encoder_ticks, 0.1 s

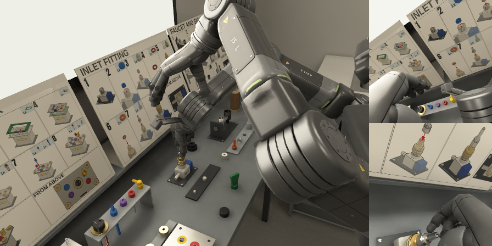R joints 125 8 -112 80 -91 99 -61, 557 -72 98, 0 0 -100, 56 -83 0, 10, tips 17 30 124, 15 66 124, 6 45 72, -9 40 65, -21 40 58. L joints 139 20 -85 75 94 -98 56, 500 67 350, 0 0 -100, -100 0 0, 96, tips 15 12 123, 21 -106 124, 4 -106 125, -13 -107 122, -28 -104 102. Torso joints 220. Base. Camera 340 647 638, 23 -83 -51, -97 -23 -6
3474,2143,774,2953,1017,3172,1357,10,17,30,124,15,66,124,6,45,72,-9,40,65,-21,40,58,3632,2278,1080,2904,3113,932,2681,96,15,12,123,21,-106,124,4,-106,125,-13,-107,122,-28,-104,102,220,0,0,2048

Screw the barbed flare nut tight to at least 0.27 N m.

3475,2143,774,2955,1017,3173,1359,12,7,30,124,23,68,124,6,45,72,-9,40,64,-21,40,58,3633,2278,1081,2906,3113,931,2682,96,15,12,123,21,-106,124,4,-106,125,-13,-107,122,-28,-104,102,220,0,0,2048
